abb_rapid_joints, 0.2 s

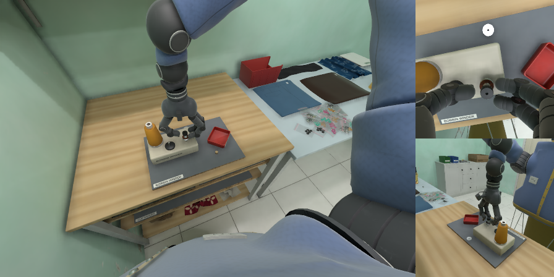R joints 129 20 -119 133 -55 18 -64, 526 -21 96, 1 0 -100, -12 -99 -1, 29, tips 0 -26 159, 15 25 160, -15 25 160. Torso joints 517. Camera 129 -21 547, 61 -14 -78, -23 -97 0
MoveAbsJ [129.5,19.9,-119.4,132.6,-55.2,17.5,-64.3], vmax, fine, tool0;
g_MoveTo 28.9;
Set_thumb [0.0,-26.4,158.6];
Set_index [15.2,25.0,160.3];
Set_middle [-15.2,25.1,160.2];
Set_torso [516.6];

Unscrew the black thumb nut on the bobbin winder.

MoveAbsJ [128.9,20.3,-118.5,132.5,-56.3,17.7,-39.5], vmax, fine, tool0;
g_MoveTo 29.3;
Set_thumb [0.0,-26.9,158.8];
Set_index [15.2,25.7,160.3];
Set_middle [-15.2,25.8,160.1];
Set_torso [514.9];
